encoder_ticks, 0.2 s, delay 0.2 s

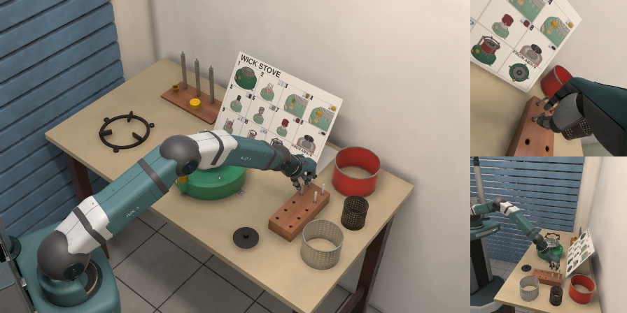R joints -6 62 65 12 0, 803 89 94, 6 0 -100, 99 10 6, 7, tips 15 31 124, 15 63 126, 7 43 74. Torso joints 667. Base. Camera -6 -870 1427, 36 61 -70, 86 -51 0
1984,2750,2793,2188,2046,7,15,31,124,15,63,126,7,43,74,667,0,0,2048

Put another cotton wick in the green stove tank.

1983,2750,2794,2186,2046,0,15,36,124,16,57,126,7,43,73,667,0,0,2048
